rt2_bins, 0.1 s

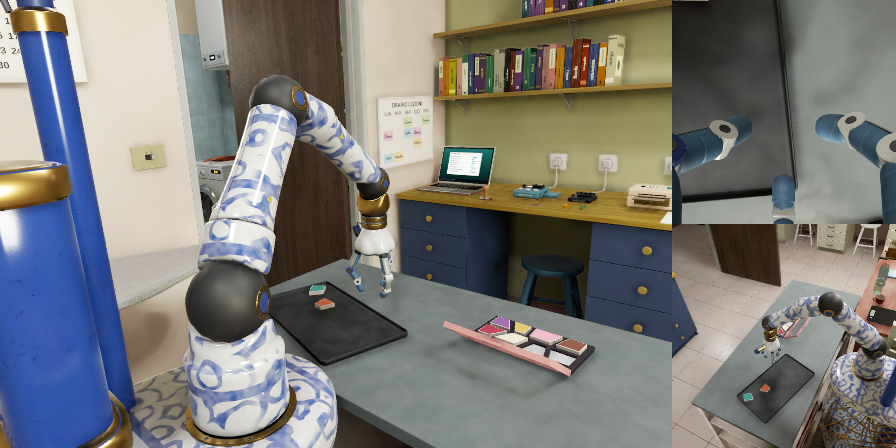R 537 136 85, 2 3 -100, 61 -79 -1, 53, tips 0 -34 146, 30 17 147, -30 17 147. Base. Camera -246 -517 506, 69 68 -25, 69 -72 -6

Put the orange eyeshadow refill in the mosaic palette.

0 124 145 127 128 129 120 160 128 128 128 128 128 128 128 128 128 128 128 128
